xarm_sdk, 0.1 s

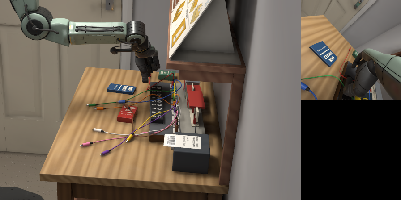R 634 73 79, 25 -6 -97, 25 97 0, 22, tips 23 28 129, 23 85 130, 8 53 89, -13 48 80. Camera 402 -1720 866, 12 89 -44, 99 -11 5
arm.set_servo_cartesian([633.8, 73.1, 79.1, 179.8, 14.7, 165.4])
arm.set_gripper_position(161)
arm.move_thumb(22.7, 27.9, 129.2)
arm.move_index(22.5, 85.2, 130.3)
arm.move_middle(8.1, 52.6, 89.2)
arm.move_ring(-13.4, 48.3, 79.8)

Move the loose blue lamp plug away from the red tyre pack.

arm.set_servo_cartesian([605.1, 45.6, 68.4, 180.0, 0.4, 169.2])
arm.move_thumb(22.7, 28.0, 129.2)
arm.move_index(22.7, 85.0, 130.5)
arm.move_middle(8.1, 52.2, 88.7)
arm.move_ring(-13.4, 48.3, 79.9)
